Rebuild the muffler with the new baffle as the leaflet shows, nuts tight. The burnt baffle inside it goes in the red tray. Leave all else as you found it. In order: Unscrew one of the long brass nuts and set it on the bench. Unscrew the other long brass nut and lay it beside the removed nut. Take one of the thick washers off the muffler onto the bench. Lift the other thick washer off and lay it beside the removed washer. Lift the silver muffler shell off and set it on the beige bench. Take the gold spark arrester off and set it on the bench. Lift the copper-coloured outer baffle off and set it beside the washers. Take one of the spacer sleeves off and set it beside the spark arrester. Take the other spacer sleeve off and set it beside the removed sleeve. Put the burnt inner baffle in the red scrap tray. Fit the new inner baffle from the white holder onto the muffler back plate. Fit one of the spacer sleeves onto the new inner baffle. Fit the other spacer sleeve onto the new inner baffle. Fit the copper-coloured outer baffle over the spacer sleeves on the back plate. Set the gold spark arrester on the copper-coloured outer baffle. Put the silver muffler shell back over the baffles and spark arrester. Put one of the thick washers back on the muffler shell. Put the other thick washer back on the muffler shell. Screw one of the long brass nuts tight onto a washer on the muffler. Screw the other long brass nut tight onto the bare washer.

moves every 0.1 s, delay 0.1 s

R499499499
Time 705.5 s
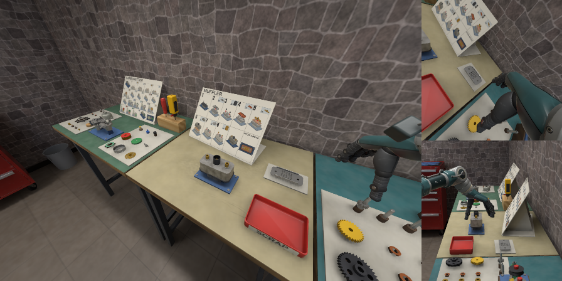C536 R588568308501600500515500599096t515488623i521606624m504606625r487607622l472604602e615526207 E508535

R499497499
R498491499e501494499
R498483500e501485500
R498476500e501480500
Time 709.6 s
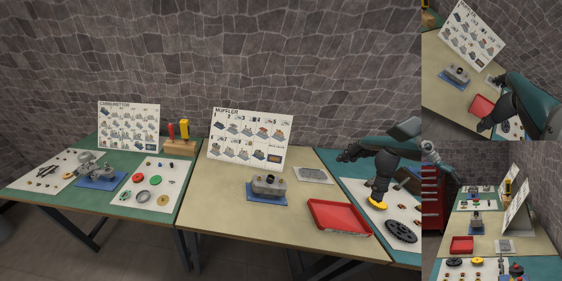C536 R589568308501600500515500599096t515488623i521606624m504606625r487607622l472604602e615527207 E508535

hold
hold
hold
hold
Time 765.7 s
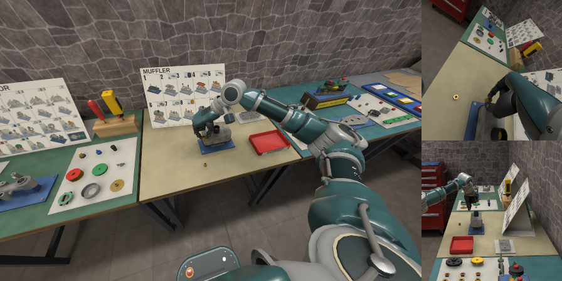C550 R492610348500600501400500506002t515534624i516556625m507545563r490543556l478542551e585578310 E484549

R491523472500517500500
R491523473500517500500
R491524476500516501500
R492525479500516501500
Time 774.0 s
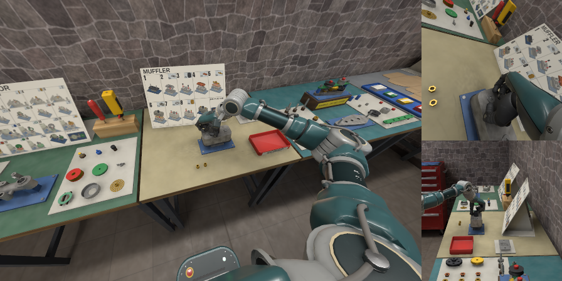C550 R496618362499600500414499551014t517526606i517567607m506544574r490541566l479539560e587579308 E484549

Rt500503500
Rt500503500i500495500
Rt500503500i500495500
Rt500503500
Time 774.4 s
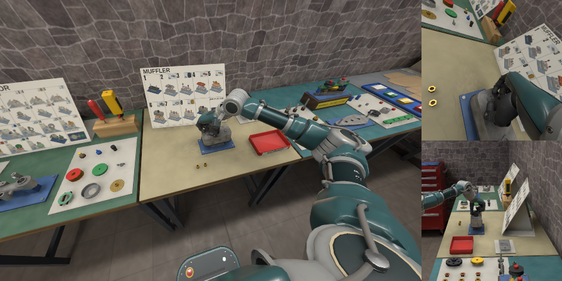C550 R496618362499600500414499551009t517529606i518563607m506543574r490541566l479539560e587579308 E484549

Rt500499500i500500501
Rt500501499i500497499m500500499r500500499l500500499
Rt501502498i501496498m500500497r500500497l500500498
R500499497t501503499l500500497
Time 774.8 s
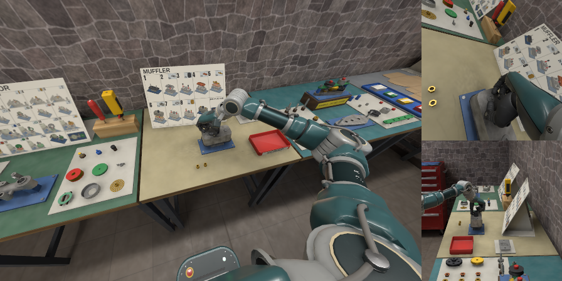C550 R496618362499600500414499551008t517530606i518562608m506543573r490541566l479539559e587579308 E484549

R500493498t501503499m500500497r500500497
R499482498i500495499m500500497r500500497l500500498
R498470497t500504498i501495498m500500497r500500497l501501498
R490475489t500503499i501496499m500500497r500500497l501501498
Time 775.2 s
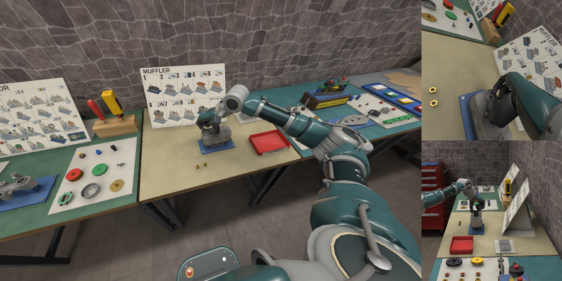C550 R496611361500600500414500551004t518532605i518559607m506543569r490541561l478540556e587577309 E484549

R478493477t500503499i500497499m500500497l501501498
R469509468i500497500m500500497r500501498l500500498
R467518466t500502502i500497502m500500507r500500506l500499505
R468522466t500503502i500497502
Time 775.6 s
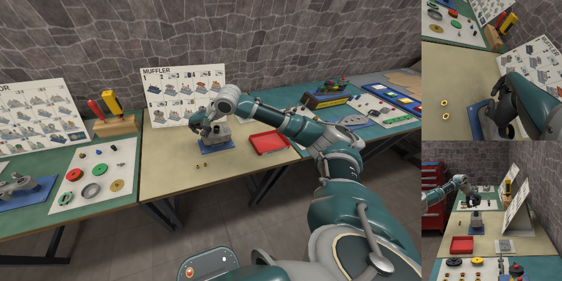C550 R485613350500600500414500551000t518535605i519556607m506543567r490541560l479540555e582580311 E484549

R470522468i500497501l500499505
R482512480t500504500i501496500
R494504492t500504500
Rt499504500
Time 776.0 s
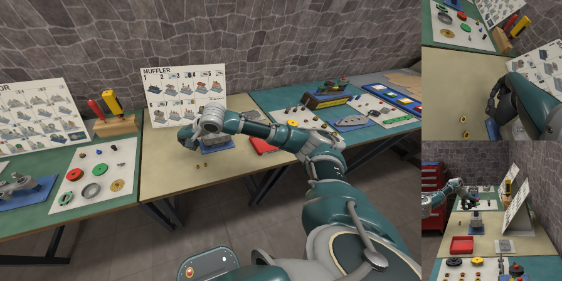C550 R477619342500600500414500551000t518539607i519552608m506543574r490541566l479539559e578584313 E484549

Rt500504500
Rt500502498i500497498
Ri500496498m500500498r500500498l500500498
R501494500t500498499i500500499
R504486502t500492500i499509500m500500499r500500499l501500500
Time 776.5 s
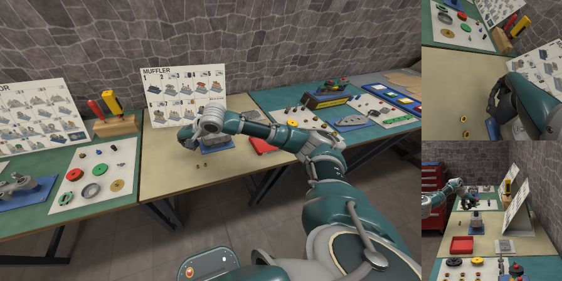C550 R477619342500600500414500550000t517540606i519551608m506544573r490541565l478539559e578584313 E484549

R511482508t500486500i498517500m500500502r500500502
R518483514t500486501i498516500
R523487519500501500500l500500501
R526490521
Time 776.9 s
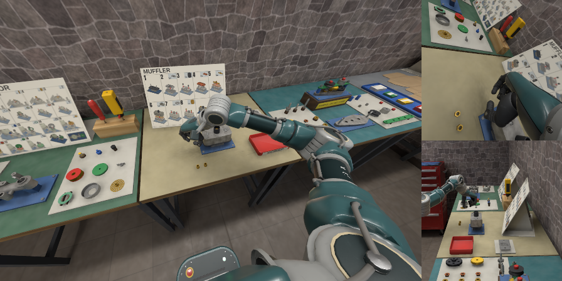C550 R484612346500600500414500551014t517526607i517568608m506543574r490540566l479539559e582580311 E484549

R525496520t500499500
R523501519
R516507513
R508510506
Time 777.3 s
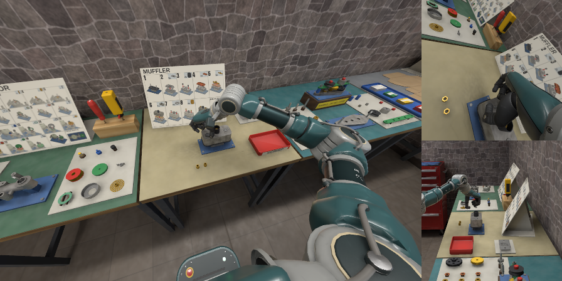C550 R493611354500600500414500551017t518524607i517569608m506544574r490540566l479539560e586578309 E484549

R502507501
R500503499
hold
hold
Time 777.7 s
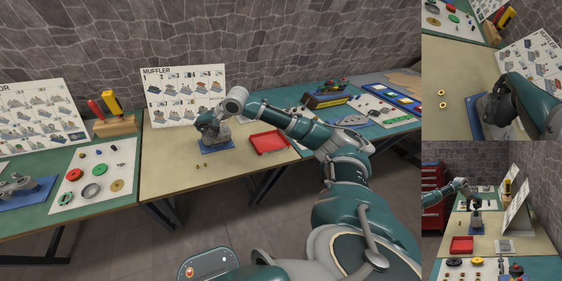C550 R495614356500600500414500551017t518524607i517569608m506544574r490541566l479539560e588579308 E484549

hold
R499503498501503500500t500501500
R498507498501505500500t500504499i500497499m500500499r500500499l500500499
R499508499500505500500t500503499i500498500m499500500r499500500l501500500
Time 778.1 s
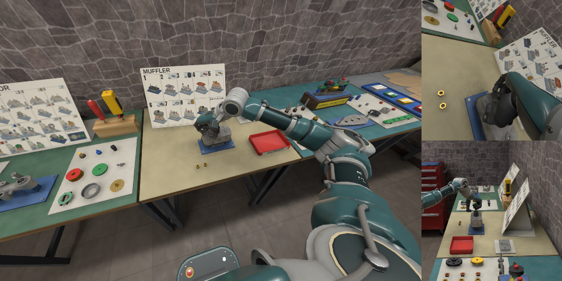C550 R495615356500600500416500554017t517525607i517569608m506544574r490541566l479539560e588579307 E484549

R499507499500505500500l500500499
R499506499t500503499i501497499m500500498r500500498l500500498
R499505498t500498500i500499500m501500500r501500500l500500501
Rt500501500i500497499m501500499r500500499l501500500
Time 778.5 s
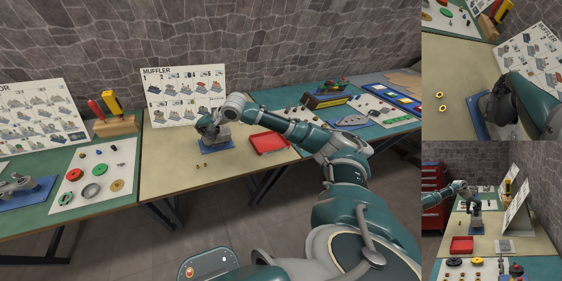C550 R495618356500600500419500558011t518528606i518566607m506543573r490540565l479539558e588581307 E484549

Rt500499501i500501501m500500501r500500501l500500501
R499500499i500501501
hold
Rt500502500i500498500m500500501
